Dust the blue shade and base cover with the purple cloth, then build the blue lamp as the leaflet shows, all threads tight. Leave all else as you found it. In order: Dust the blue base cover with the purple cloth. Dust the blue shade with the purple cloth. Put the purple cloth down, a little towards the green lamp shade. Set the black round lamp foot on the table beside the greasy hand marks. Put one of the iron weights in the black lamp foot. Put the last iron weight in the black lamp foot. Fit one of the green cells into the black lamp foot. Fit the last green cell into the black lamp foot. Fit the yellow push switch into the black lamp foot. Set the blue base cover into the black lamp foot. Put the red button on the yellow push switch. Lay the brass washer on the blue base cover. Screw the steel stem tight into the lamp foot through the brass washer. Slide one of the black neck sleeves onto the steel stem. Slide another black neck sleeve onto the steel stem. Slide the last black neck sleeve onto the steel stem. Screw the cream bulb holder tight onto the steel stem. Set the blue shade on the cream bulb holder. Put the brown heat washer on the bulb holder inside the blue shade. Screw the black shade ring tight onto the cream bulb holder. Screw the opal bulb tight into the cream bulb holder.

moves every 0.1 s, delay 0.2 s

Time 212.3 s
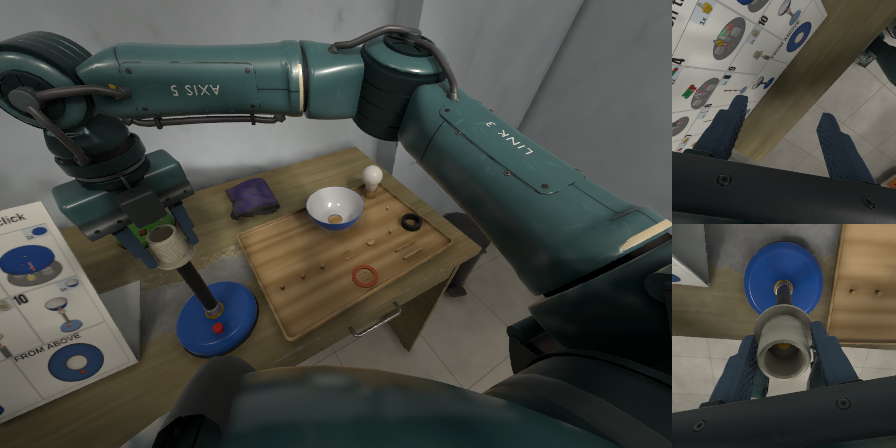C545 R441574312500600500560500580047e514525327 L383555282500600500580500440064e367528213 E478545

R500500500500488500460
R500500500500498500460
R500500500500500500460
R500500500500501500490
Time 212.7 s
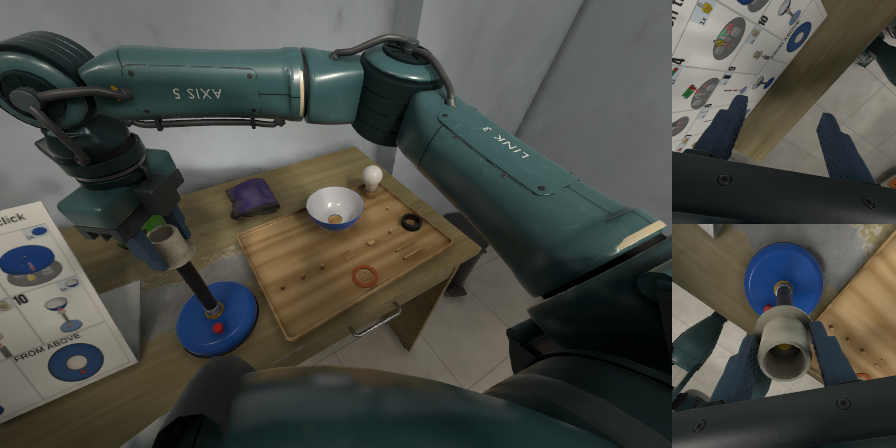C545 R441574312499600500513500599042e514526327 L383555282500600500580500440064e367528213 E478545

R500500500500501500490
R500500500500500500490
hold
hold
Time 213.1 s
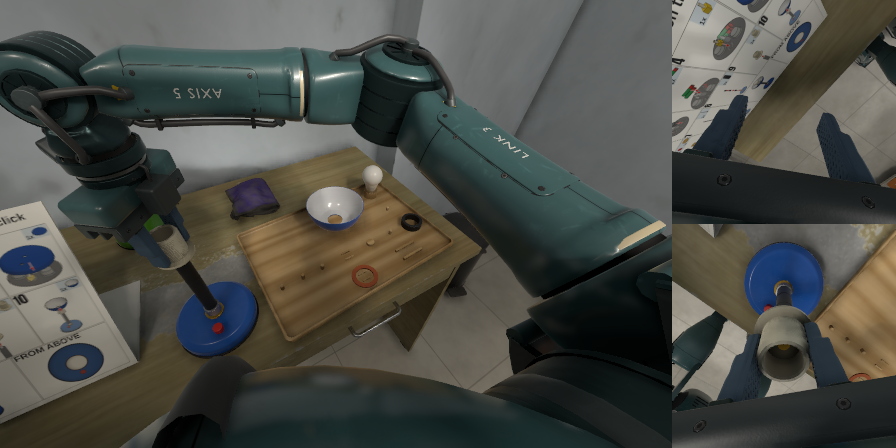C545 R441574312499600500513500599038e514526327 L383555282500600500580500440064e367528213 E478545

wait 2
R500500500500524499500
R500500500500549499500
R500500500500556500500e500491498
R500500500500557500500
R500500500500557500500
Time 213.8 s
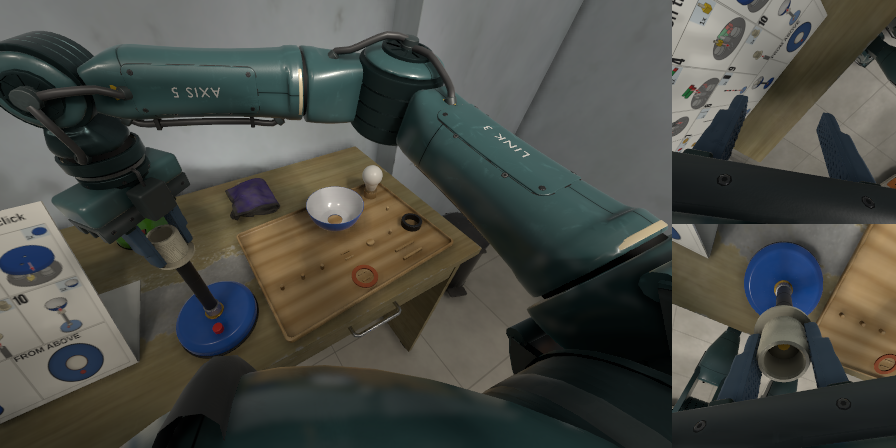C545 R441574312500600500548500588038e514525327 L383555282500600500580500440064e367528213 E478545

R500500500500557500500
R500500500500557500500
R501500500500558500500
R501500500500557501500
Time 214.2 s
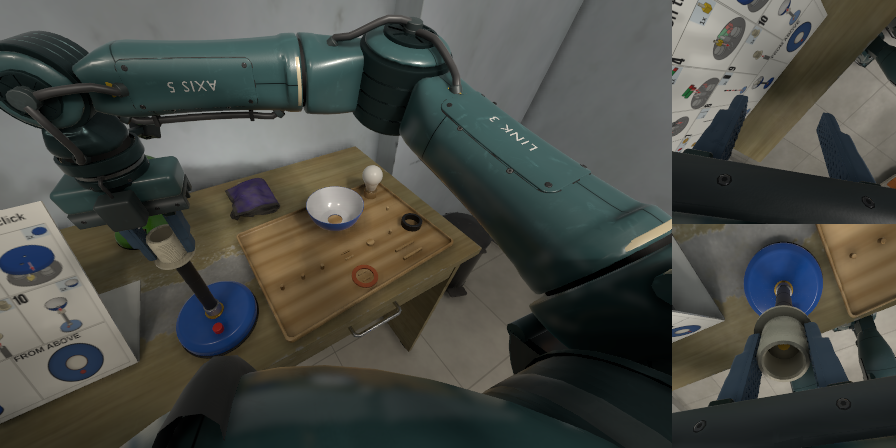C545 R441574312500600500598500521038e514522326 L383555282500600500580500440064e367528213 E478545

R501500500500556501500
R500500500501556500500e499489496
R500501500501557500500
R501500500501557501500
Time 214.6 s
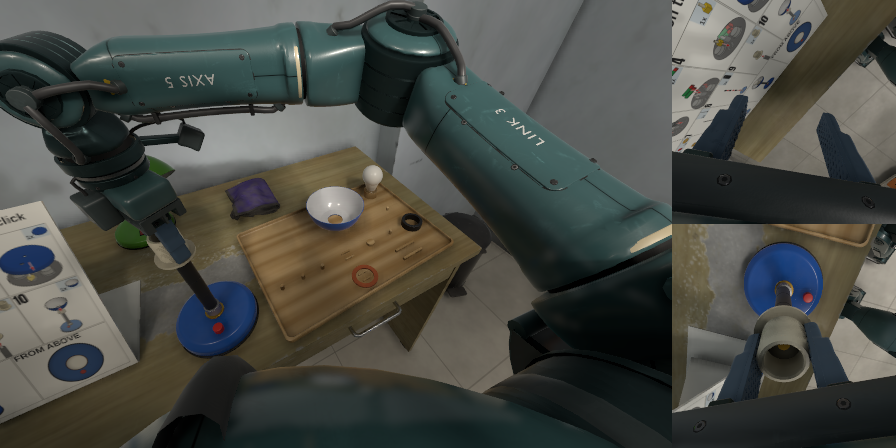C545 R441574312500600500579500438038e514519325 L383555282500600500580500440064e367528213 E478545

R501500500501557501500
R501501500501557501500
R500501500501557500500
R500501500501557500500
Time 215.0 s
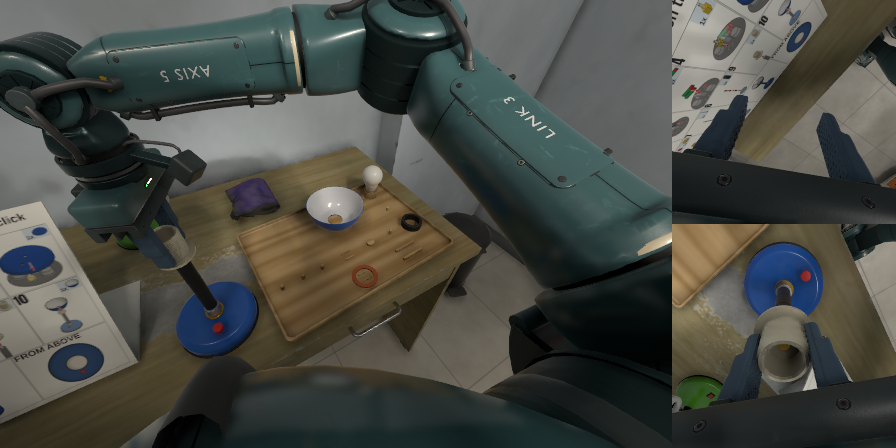C545 R441574312500600499503499400038e515515324 L383556282500600500580500440064e367528213 E478545

R501501500502557500500e500486493
R501501500502558500500
R501501500502557500500
R501501500501557500500
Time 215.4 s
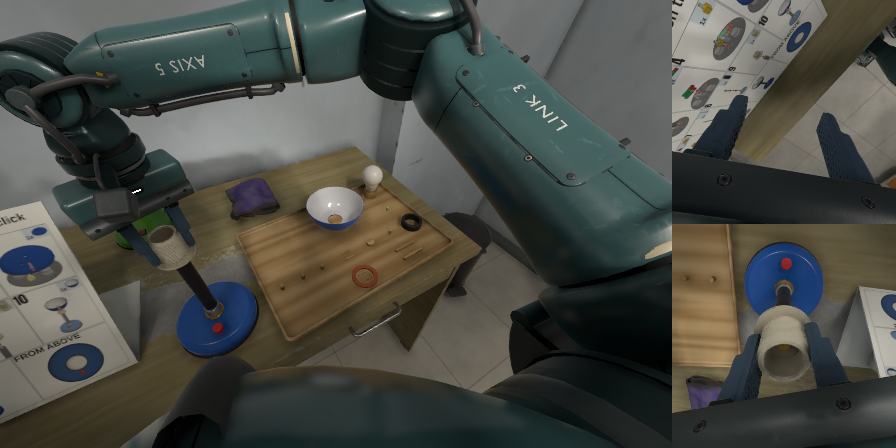C545 R441574312500600499425499433038e515511322 L383555282500600500580500440064e367528213 E478545

R501501499501556500500
R500501499501557500500
R500501499501557500500
R500501499501557500500e496484487
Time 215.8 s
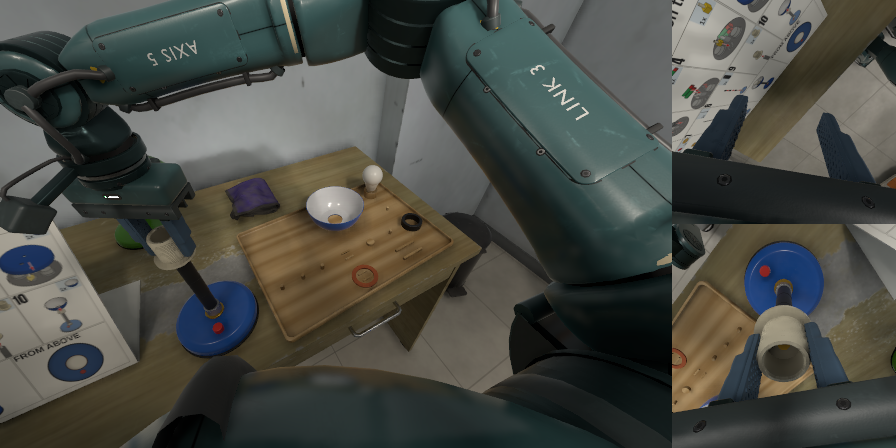C545 R441574312500600500401500514038e514505319 L383555282500600500580500440064e367528213 E478545

R500501499501553500510
R500501500501533500500
hold
hold
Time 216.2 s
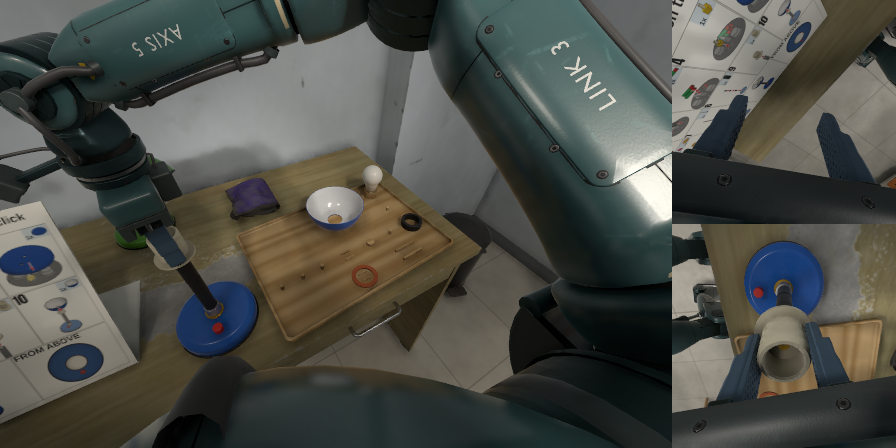C545 R441574312500600500445500584043e513499315 L383555282500600500580500440064e367528213 E478545

R500499500
R500499500500500500500
hold
R500500500
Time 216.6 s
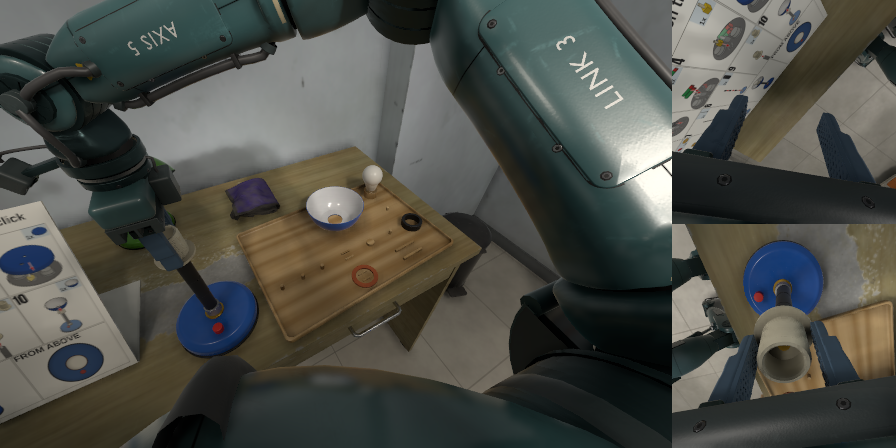C545 R441574312500600500454500589048e513499314 L383555282500600500580500440064e367528213 E478545

hold
R500500500500496500500
R500500500500476500500
R500500500500454499500
R500501500500444499500
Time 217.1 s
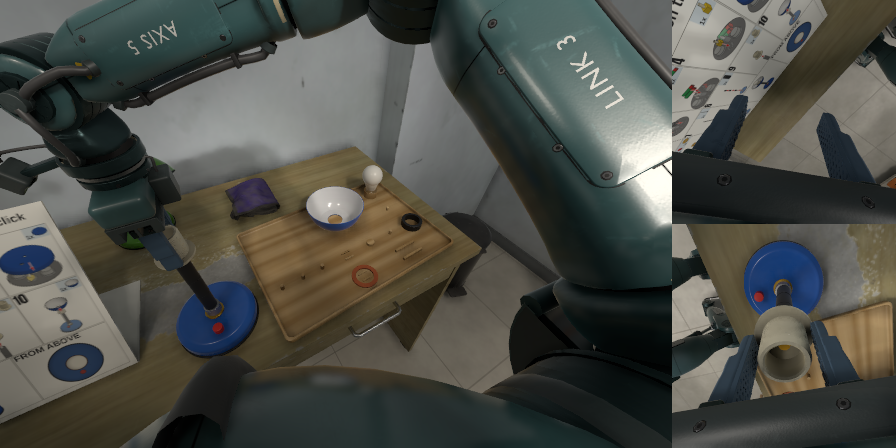C545 R441574312500600500452500588048e513499314 L383555282500600500580500440064e367528213 E478545

R500500500500443500500
R500500500500444500500
R500500500500443499500
R500500500500443499500
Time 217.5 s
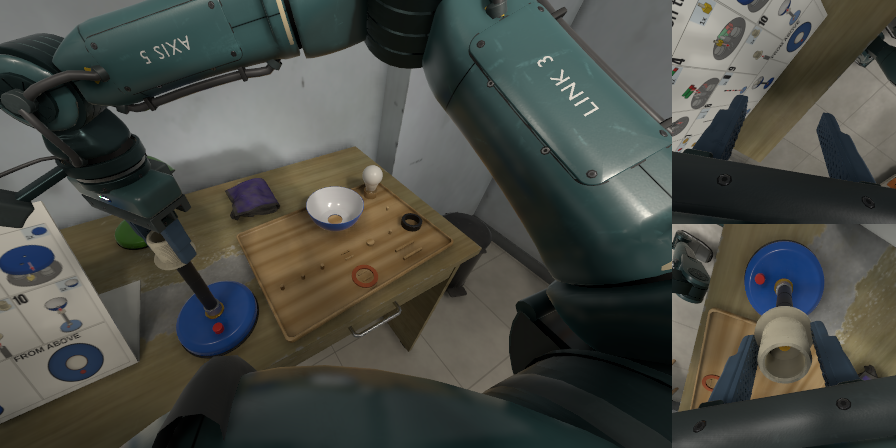C545 R441574312500600500404500529048e514504318 L383555282500600500580500440064e367528213 E478545

R500500500500443500500
R500500500500442500500
R500500500500443499500
R500500500500443499500e500507503
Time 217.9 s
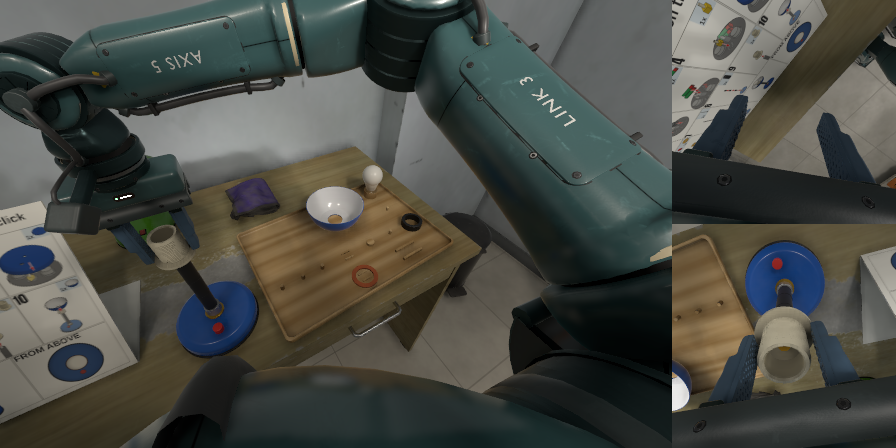C545 R441574312500600500417500445048e515510322 L383555282500600500580500440064e367528213 E478545

R500500500500443500500
R500500500500443500500
R500501500500443499500
R500500500500443499500
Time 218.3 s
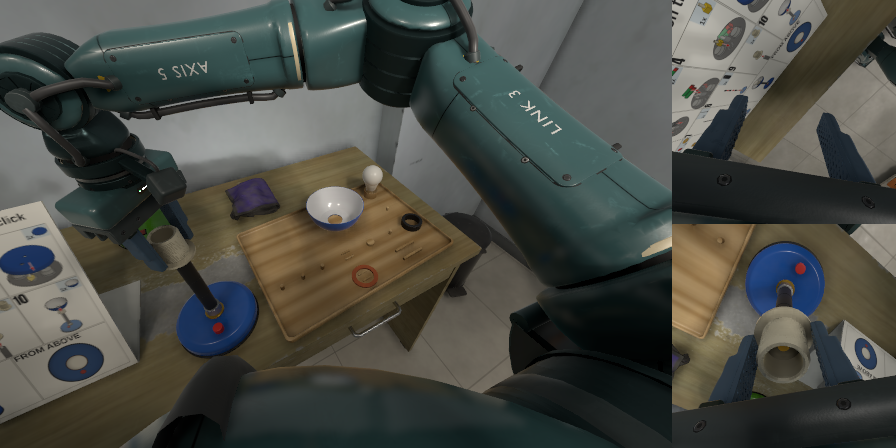C545 R441574312500600500488500401048e515514324 L383555282500600500580500440064e367528213 E478545

R500500500500443500500
R500500500499442500500
R500500500500442499500
R500500500500443499500
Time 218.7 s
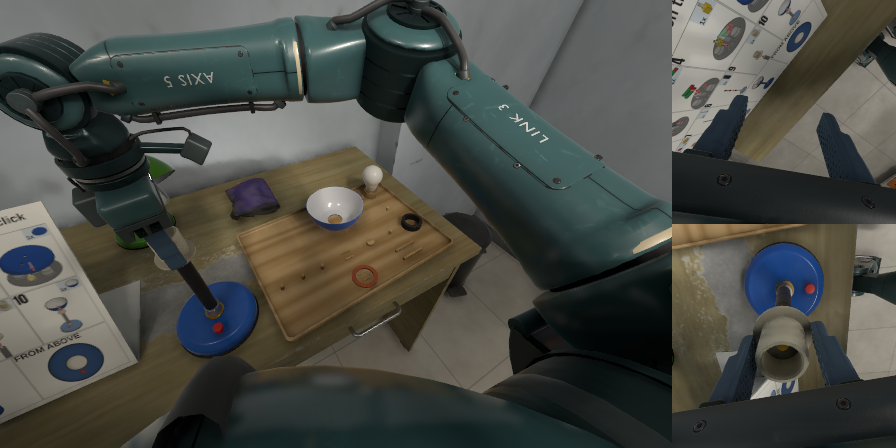C545 R441574312500600501568500427048e515519325 L383555282500600500580500440064e367528213 E478545

R500500499500443499500
R500501500500444500500e500504501
R500500500500442500500
R500500500500442499500
